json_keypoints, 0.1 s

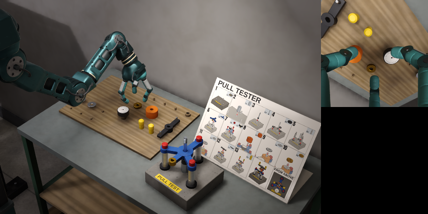R 587 -46 151, 0 -1 -100, -24 97 -1, 64, tips 0 -40 153, 35 20 153, -35 20 153. Base. Camera -565 -1063 1271, 63 49 -61, 61 -80 -1
{"arm": {"points": [587.7, -44.8, 271.4, 597.5, -86.6, 151.8, 577.2, -5.5, 151.0], "thumb": [0.0, -40.1, 152.5], "index": [34.5, 19.9, 152.7], "middle": [-34.8, 20.1, 152.6]}, "base": [0.0, 0.0, 0.000]}

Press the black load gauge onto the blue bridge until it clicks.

{"arm": {"points": [585.5, 2.8, 250.2, 598.8, -36.6, 130.1, 572.1, 42.6, 130.3], "thumb": [0.0, -40.1, 152.4], "index": [34.4, 19.9, 152.7], "middle": [-34.5, 19.8, 152.5]}, "base": [0.0, 0.0, -0.001]}
